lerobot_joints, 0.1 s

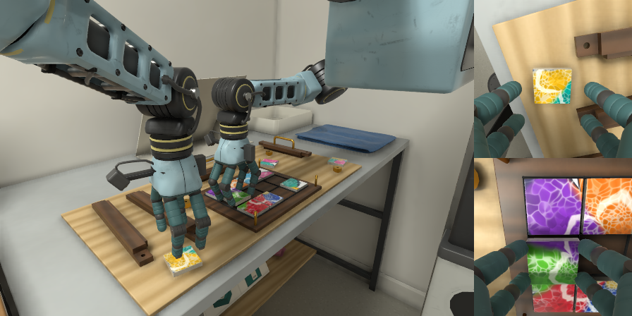R joints 49 3 -85 91 -131 93 -5, 324 80 41, 0 0 -100, 1 -100 0, 45, tips 19 -30 131, 19 31 131, -19 31 131, -19 -30 131. L joints 70 86 -111 141 -125 67 48, 258 277 67, 0 0 -100, 97 -26 0, 58, tips 19 37 130, 19 -37 131, -19 -37 131, -19 37 131. Torso joints 759. Base. Camera -76 490 332, 65 -68 -34, -72 -69 -1
{"right_j1.pos": 48.7, "right_j2.pos": 3.0, "right_j3.pos": -85.3, "right_j4.pos": 91.1, "right_j5.pos": -131.0, "right_j6.pos": 92.5, "right_j7.pos": -4.9, "right_grip.pos": 40, "right_thumb_x.pos": 18.5, "right_thumb_y.pos": -30.3, "right_thumb_z.pos": 130.6, "right_index_x.pos": 18.6, "right_index_y.pos": 30.7, "right_index_z.pos": 130.8, "right_middle_x.pos": -18.6, "right_middle_y.pos": 30.5, "right_middle_z.pos": 130.7, "right_ring_x.pos": -18.6, "right_ring_y.pos": -30.4, "right_ring_z.pos": 130.7, "left_j1.pos": 70.2, "left_j2.pos": 86.1, "left_j3.pos": -111.0, "left_j4.pos": 141.3, "left_j5.pos": -125.0, "left_j6.pos": 67.1, "left_j7.pos": 47.7, "left_grip.pos": 52, "left_thumb_x.pos": 18.5, "left_thumb_y.pos": 37.0, "left_thumb_z.pos": 130.4, "left_index_x.pos": 18.6, "left_index_y.pos": -37.3, "left_index_z.pos": 130.8, "left_middle_x.pos": -18.6, "left_middle_y.pos": -37.1, "left_middle_z.pos": 130.8, "left_ring_x.pos": -18.6, "left_ring_y.pos": 36.9, "left_ring_z.pos": 130.8, "t1.pos": 759.0, "forward.pos": 0.0, "left.pos": 0.0, "turn_left.pos": 0.0}

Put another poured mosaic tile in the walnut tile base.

{"right_j1.pos": 48.3, "right_j2.pos": 2.9, "right_j3.pos": -85.8, "right_j4.pos": 90.1, "right_j5.pos": -131.5, "right_j6.pos": 91.4, "right_j7.pos": -5.2, "right_grip.pos": 27, "right_thumb_x.pos": 18.5, "right_thumb_y.pos": -23.2, "right_thumb_z.pos": 129.0, "right_index_x.pos": 18.6, "right_index_y.pos": 18.7, "right_index_z.pos": 128.3, "right_middle_x.pos": -18.6, "right_middle_y.pos": 18.5, "right_middle_z.pos": 128.2, "right_ring_x.pos": -18.6, "right_ring_y.pos": -18.4, "right_ring_z.pos": 128.2, "left_j1.pos": 70.2, "left_j2.pos": 86.1, "left_j3.pos": -111.1, "left_j4.pos": 141.3, "left_j5.pos": -125.0, "left_j6.pos": 67.1, "left_j7.pos": 47.7, "left_grip.pos": 52, "left_thumb_x.pos": 18.5, "left_thumb_y.pos": 37.7, "left_thumb_z.pos": 130.4, "left_index_x.pos": 18.6, "left_index_y.pos": -38.0, "left_index_z.pos": 130.8, "left_middle_x.pos": -18.6, "left_middle_y.pos": -37.8, "left_middle_z.pos": 130.8, "left_ring_x.pos": -18.6, "left_ring_y.pos": 36.9, "left_ring_z.pos": 130.8, "t1.pos": 759.1, "forward.pos": -0.1, "left.pos": -0.1, "turn_left.pos": 0.0}
